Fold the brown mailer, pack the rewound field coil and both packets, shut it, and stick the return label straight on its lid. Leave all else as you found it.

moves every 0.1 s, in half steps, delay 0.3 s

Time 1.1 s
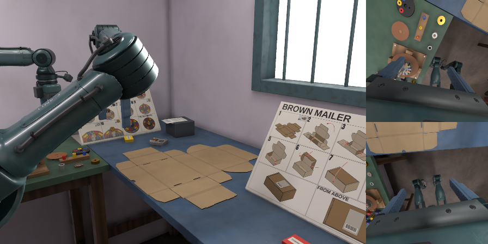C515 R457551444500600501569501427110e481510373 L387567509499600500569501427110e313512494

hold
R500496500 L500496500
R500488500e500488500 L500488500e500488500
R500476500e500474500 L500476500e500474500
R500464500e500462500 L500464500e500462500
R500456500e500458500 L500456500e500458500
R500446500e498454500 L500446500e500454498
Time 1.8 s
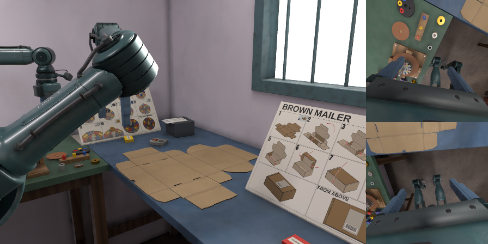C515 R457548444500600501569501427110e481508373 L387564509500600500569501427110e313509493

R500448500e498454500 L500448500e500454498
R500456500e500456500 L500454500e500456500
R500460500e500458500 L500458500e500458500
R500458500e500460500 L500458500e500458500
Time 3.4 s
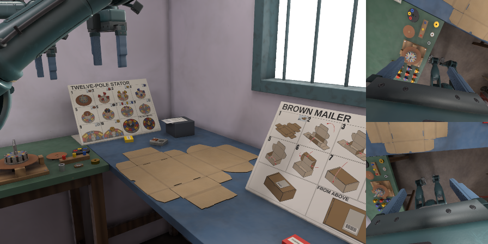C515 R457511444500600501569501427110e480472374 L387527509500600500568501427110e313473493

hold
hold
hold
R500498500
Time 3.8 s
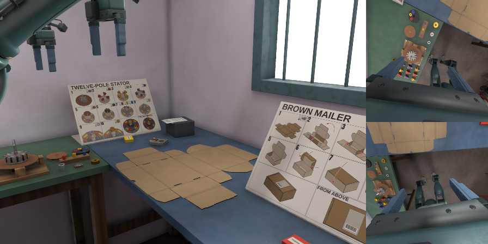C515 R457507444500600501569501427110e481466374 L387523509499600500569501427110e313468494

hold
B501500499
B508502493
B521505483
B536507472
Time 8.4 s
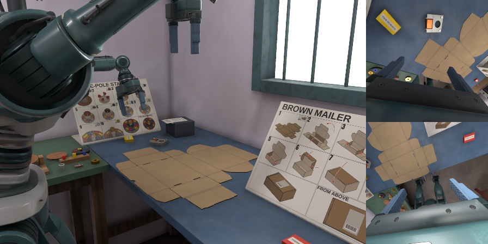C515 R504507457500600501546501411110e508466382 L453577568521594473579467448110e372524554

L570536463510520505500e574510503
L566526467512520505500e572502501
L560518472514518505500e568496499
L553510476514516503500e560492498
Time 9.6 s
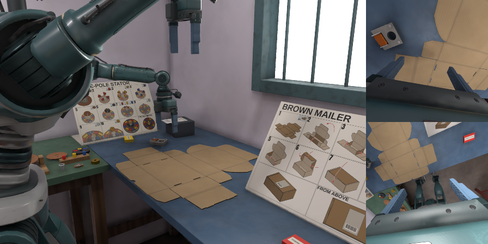C515 R504507457500600501546501411110e508466382 L487590552505600492557490419110e410524554

hold
hold
hold
hold
R508494534531512510460 L500516500502500502460
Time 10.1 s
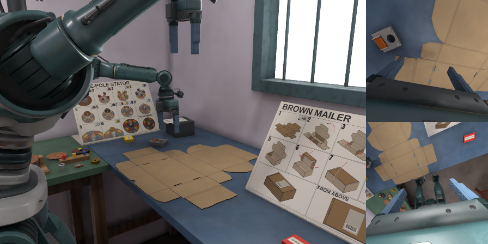C515 R505507457500600501546501411110e508467382 L487590552505600492556491418110e411523554

R518486565563524520460 L500532500502500502460
R527480572572532529460e526546442 L500538498500500500460
R525476570569536535460 L500534500500500500460
R525474568563538542460 L500534500500500500460
R528474562559540548500 L500534500
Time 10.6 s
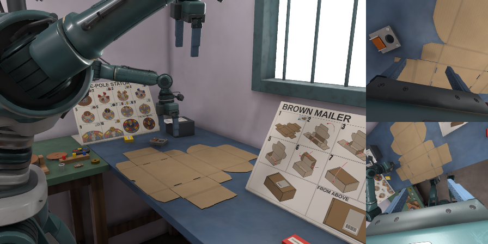C515 R508504467490593536531537412091e512473375 L487595552505600493557492418090e411525553

R534474554552542555500 L500532500
R535476550548544561500 L500530500
R539478545542544565500e511548481 L500518502
R543484539537542572500e509546485 L500508500
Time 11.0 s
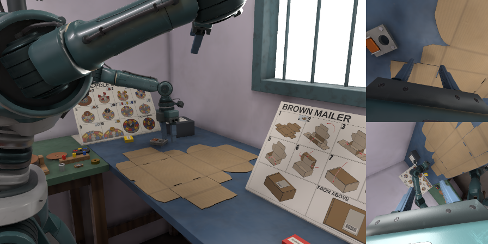C515 R514499480480563575487574434055e516485368 L487603552504600493557492418054e412529552

R548490533533542576500e507542487
R552498529531542580500
R558506522528540582500
R559512518526540586500
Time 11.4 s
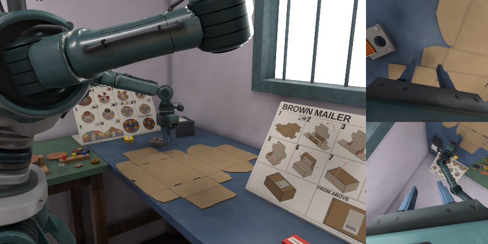C515 R523495489483528594432566468051e519495365 L487605552505600493557492418050e413530551

R561522514522538589500
R561532510520538593500
R563544506518538595500
R560554502518538595500
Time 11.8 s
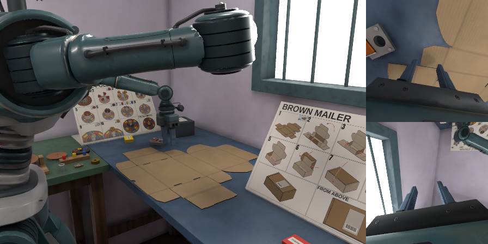C515 R536498493501504600401513501051e520502365 L487605552505600493557492418050e413530551

R558566498518538595500
R554574496516538595500
R548584493514538595500
R541592489514540595500
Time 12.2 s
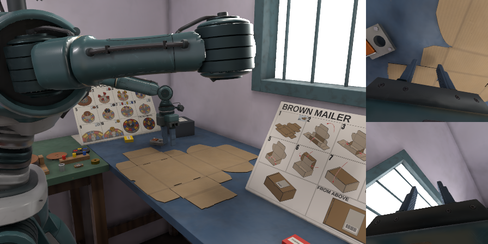C515 R549509493528501596421444524051e520505367 L487605552505600493557492418050e413530551

R533600488512544595500
R525604488510546594500
R515610487510548592500
R507614485508550590500
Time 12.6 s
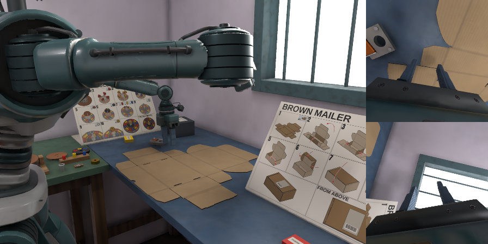C515 R558529491549519585486405529051e521508371 L487605552505600493557492418050e413530551

R497618484504552588500
R489618483502556584500
R477616484498560582500
R469614484495562578500
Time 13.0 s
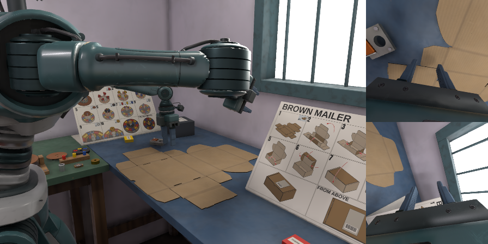C515 R560553488555550567556419515051e521514378 L487605552505600493557492418050e413530551

R461610485491566577500
R453608483487570573500
R445602486483572569500
R441596486480574567500e473538570
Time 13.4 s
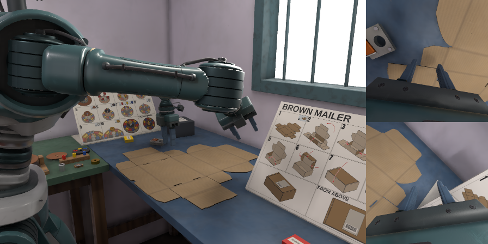C515 R554578485541581542591465479051e519523388 L487605552505600493557492418050e413530551

R437588486476580566500e465536577
R437576488476576560500e463532577
R458548495482548537500e469522550
R486516497493518513500
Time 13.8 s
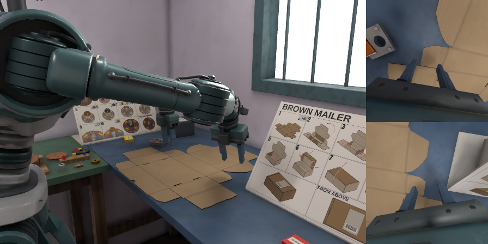C515 R542599482509598515574503433051e513532403 L487605552505600493557492418050e413530551

hold
hold
hold
hold
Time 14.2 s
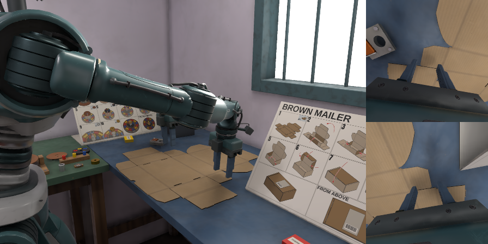C515 R536605481495600507556509418051e509535410 L487605552505600493557492418050e413530551

R505522512 L506526502
R507542522 L510552505
R503542518 L508552503
R503526508 L504530502
R500512500 L502512498
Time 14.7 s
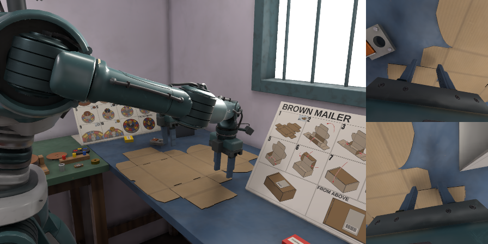C515 R536608483495600507556509418051e506537415 L488609552505600493557492418050e415532550

hold
hold
R496508504 L504508494
R493506511 L509506487
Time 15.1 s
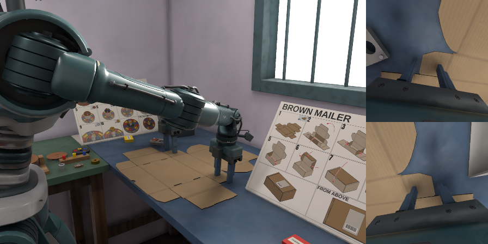C515 R537612484496600507556508418051e504538418 L489613553505600494557492418051e416534549

R489504517 L513504481
R485500521 L515500479
R487488515506500506500 L509488485494502496500
R493474509511500507500 L505474490491500493500
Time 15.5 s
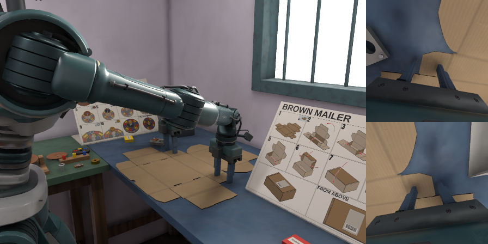C515 R537612485496600506556507418052e503537419 L489614552504600494557493418051e417534548

R491462511515498511500 L507460487485500489500
R489458515519498513500 L511456483479502485500
R485454521527500518500 L517456479473502482500
R480452529532500522500 L520454471470500478500e477494510
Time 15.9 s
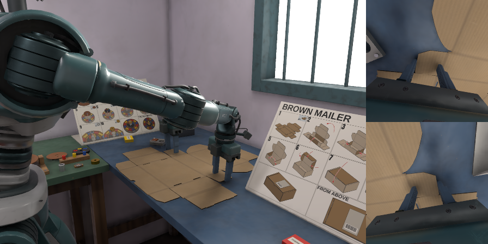C515 R535609487493599510556512418052e506537416 L490610550507599491557489418052e415533550

R471458540532500522500 L527458458470500478500e484494507
R463468551527500518500 L535468448473502482500
R456488561521498515500 L542490437477502488500
R454510565515498511500e478508536 L544510433483502491500
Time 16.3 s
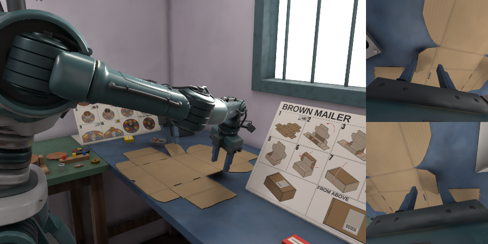C515 R533599490481595527553533422052e509537409 L493600547519595474554468422052e410531552

R456536561511498509500e473514542 L542536437487502493500
R465554550507500508500 L535554448490502495500
R473544542509500507500 L529544460492500495500
R478528528508500503500 L518530471494500494500
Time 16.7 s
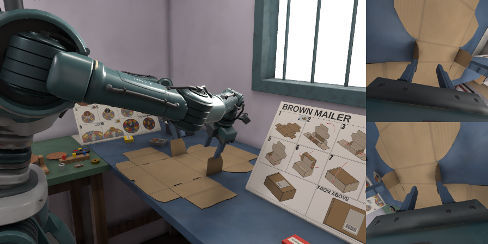C515 R525592501474588539551547427050e506537415 L501594536527589462550454427050e414533550

R485532515506500502500 L511532481496500496500
R495530510504500502500 L507530489496500498500
R498522506 L504520496498500498500
R500504502 L502504498
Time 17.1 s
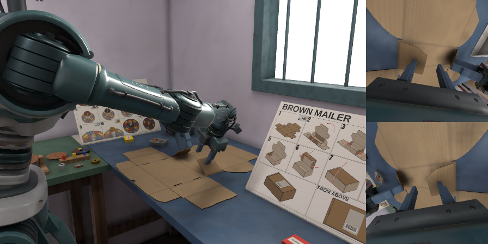C515 R520603509471586542549552429051e500541422 L506604528529586458549449429050e418539546

R500466498496500496500 L498466498506500504500
R500428494489500493500 L492426501511500507500
R497410484487500491500 L482412499517500511500
R492422470487500491500e541464459 L469428490521500515500e492446523
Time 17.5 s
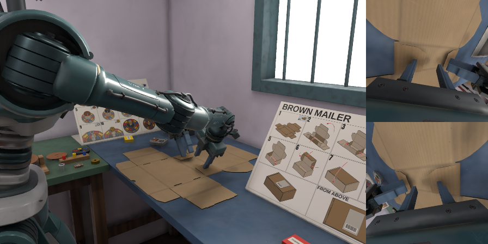C515 R519605510470585543548552430051e499540422 L506607527529585457548448430050e418539546

R482450443485500491500e546476437 L442466476532500522500
R470476414483500489500e546488417 L415502464538500528500
R461494394481500489500e540496407 L401526453536500526500
R458502389481500489500e530498412 L398538451527500520500
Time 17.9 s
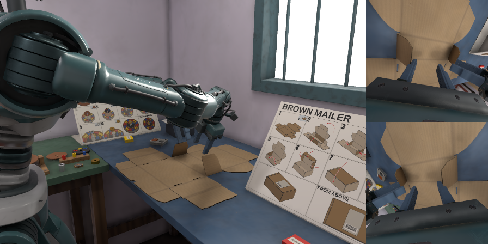C515 R518588505477591535552542425051e509534412 L501591526522593470552463423050e415528551

R455512391481498489500e521500418 L405550452521500517500
R449522393483498489500e515500427 L417556459517500513500
R443530396483500491500e510502433 L446564474511500507500
R441536402483500491500 L473570486504500506500
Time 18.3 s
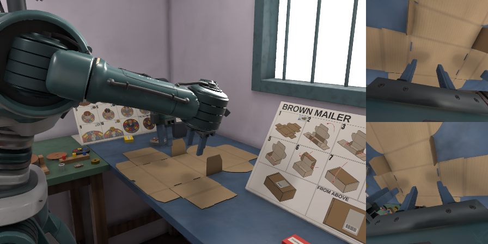C515 R510587483485596523554527420051e516533393 L480597516505600493556491418050e412527552

R448546415485498493500 L492560495502500502500
R457554433490498495500 L498542500
R471564460494500496500 L500522500
R485572485
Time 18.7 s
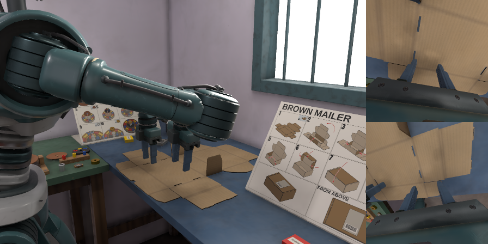C515 R498594461493599511556513418051e517535380 L470610511500600500557500418050e412533551

R494564500
R498546504
R500524502
hold
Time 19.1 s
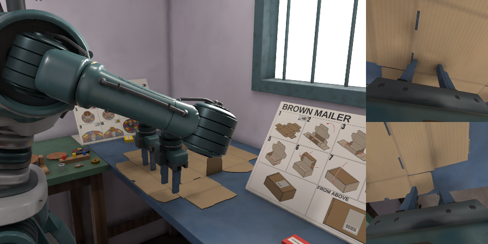C515 R493608454495600507556509418051e514541378 L470613511501600500557500418050e412534550

hold
R500506502
R500508502
hold
hold
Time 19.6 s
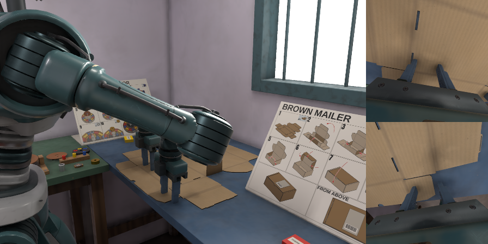C515 R493612454495600507556509418051e513543379 L470613511501600500557500418050e412534550

R498508506
R493506513
R491504517
R487500521504498504500
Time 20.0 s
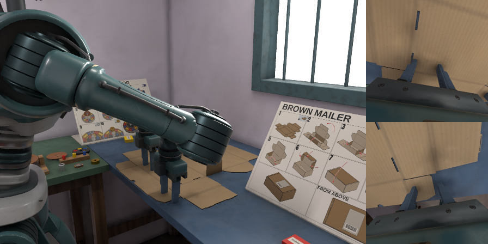C515 R493612454496600506556508418051e513543379 L470613511501600500557500418050e412534550

R491488517506498506500e502494504
R495474510509498507500e507486489
R495462512517500511500
R491458517521500513500
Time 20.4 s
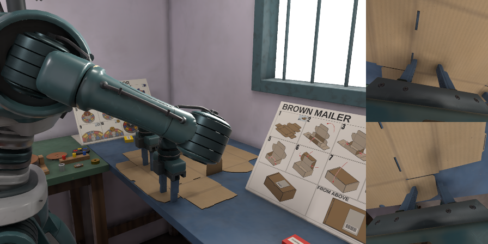C515 R492612456496600506556507418052e513543381 L470613511501600500557500418050e412534550

R488456523527500518500
R482452529532498522500
R476458536529498520500
R473466542525500516500
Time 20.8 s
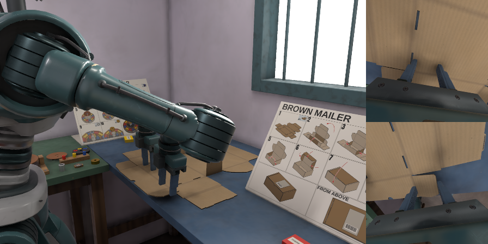C515 R491605458489598516555520419052e514541375 L470613511501600500557500418050e412534550

R467480550519500513500
R464496555513500509500
R465512552508500505500
R469524546506500506500e488520537
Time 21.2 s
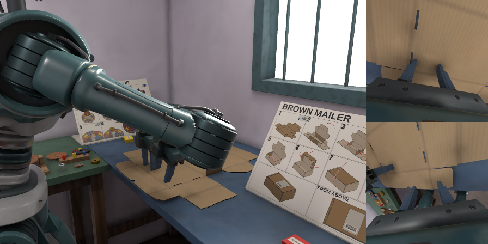C515 R485597466475590535552543426051e513543374 L470613511501600500557500418050e412534550

R474532536506500506500e488520527
R482534527506500504500
R487534517504500502500
R495530510
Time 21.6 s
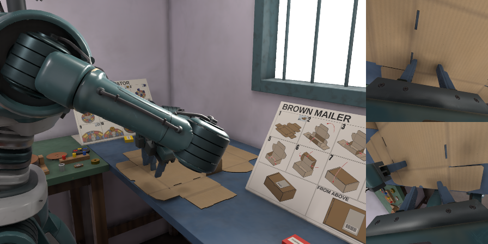C515 R478600476471587541549550429051e511548381 L470613511501600500557500418050e412534550

R498520504502500502500
R500504502500500500500
R504466500496502496500
R508428499491500493500
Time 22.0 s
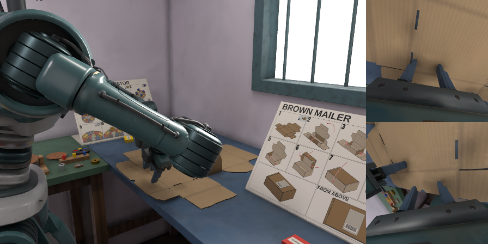C515 R476607480470585543549552430051e509551383 L470613511501600500557500418050e412534550

R516414495487500493500
R525424486485500491500
R550450473483500489500e524448498
R575478457481500487500e523450482
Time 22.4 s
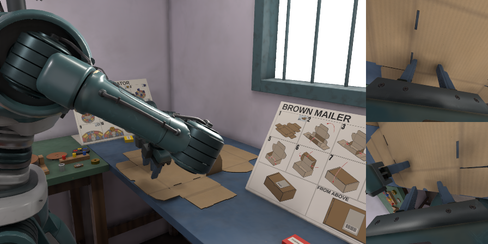C515 R477597479473588540550548428051e512545385 L470613511501600500557500418050e412534550

R593498446479500485500
R598510441479500485500
R600520443481500487500
R599528445483500489500
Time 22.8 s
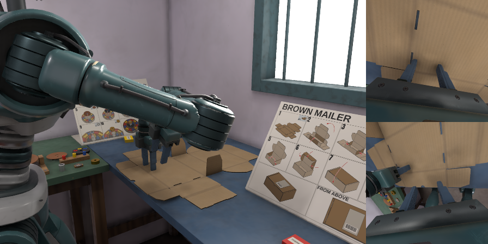C515 R489588472481594528553534423051e516535383 L470613511501600500557500418050e412534550

R599534447485500491500
R597538447487500491500
R587544452487500493500
R574552461489500493500
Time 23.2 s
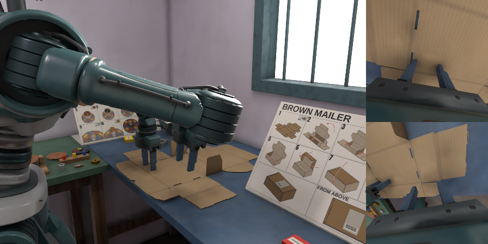C515 R510592460489598515556519419051e518532376 L470613511501600500557500418050e412534550

R547562477e496512502
R519568489
R504560498
R500544502
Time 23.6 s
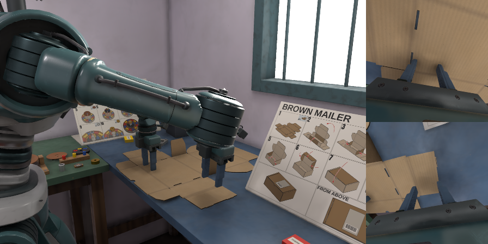C515 R527602451494600508556510418051e517534374 L470613511501600500557500418050e412534550

R500522502500500498500
R500510500
hold
hold
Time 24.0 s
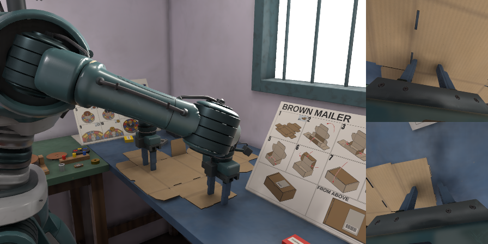C515 R528612450495600507556509418051e516538375 L470613511501600501557500418050e412534550

R500472500
R502432500
R502406502
R494410502
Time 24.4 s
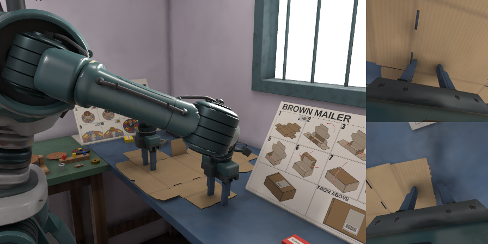C515 R528612450496600507557508418051e516537375 L470613511501600501557500418050e412534550

R474428504e510464495
R448448507
R414472510
R393490511
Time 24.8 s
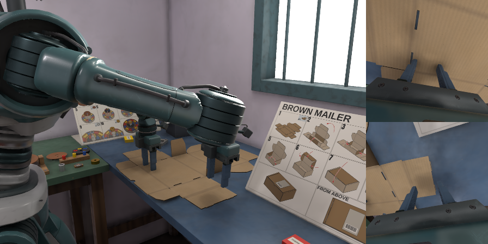C515 R527594450496600508557509418051e518529372 L470613511501600500557500418050e412534550

R385506514
R395518513
R422546509e494528524
R454572505500500502500
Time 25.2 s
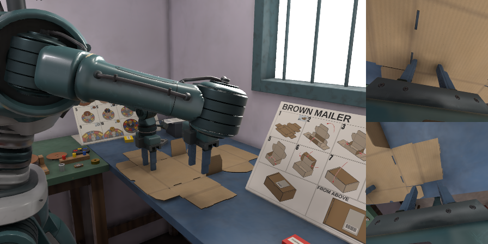C515 R508588452496600507557509418051e518530374 L470613511501600500557500418050e412534550

R480586503
R494584504
R498568504
R498550502
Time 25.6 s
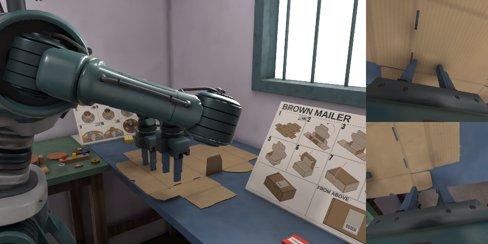C515 R494600454495600507557508418051e516537378 L470613511501600500557500418050e412534550

R500526502
R500510500
R500508500
hold
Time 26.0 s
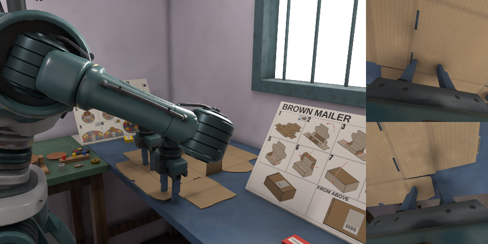C515 R493612455495600507557508418051e514543379 L470613511501600500557500418050e412534550

hold
R496508506
R493506513
R489506517
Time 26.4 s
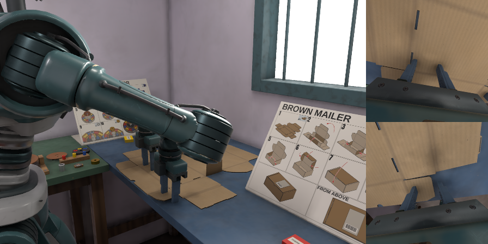C515 R493612455496600507557508418051e514543380 L470613511501600501557500418050e412534550

R487502519504500504500
R487490517506500506500
R493476511511500507500e505488490
R493462511517500511500
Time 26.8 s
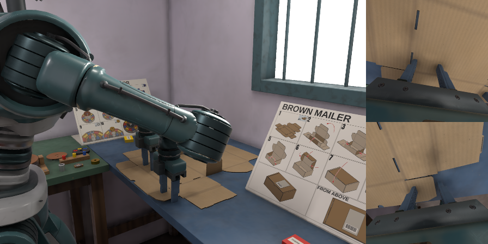C515 R492613456496600506556507418051e513543382 L470613511501600501557500418050e412534550

R493458515521500515500
R487454519525500518500
R484452527529500520500
R476458536529498520500
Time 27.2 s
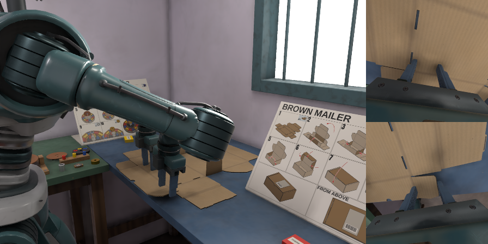C515 R491606458490598515555518419052e514541377 L470613511501600500557500418050e412534550

R473466542525500518500
R467480550519500513500
R464496555513500507500
R465512552508500505500
